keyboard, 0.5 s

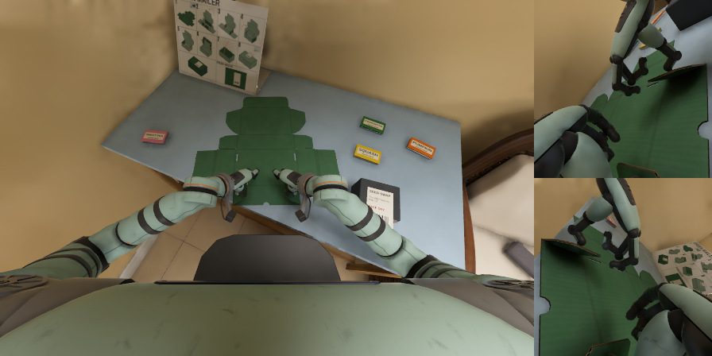R 54 544 228, -10 99 12, -66 -16 74, 28, tips 13 11 90, 13 67 91, 5 36 63. L -59 541 228, 12 98 13, -64 17 -75, 29, tips 13 -11 91, 13 -67 91, 6 -37 62. Base. Head 0 57. Camera 1339, 0 91 42, 100 0 0

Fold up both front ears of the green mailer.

R> a1 f31 w2 e5 L> d2 f31 w2 q5
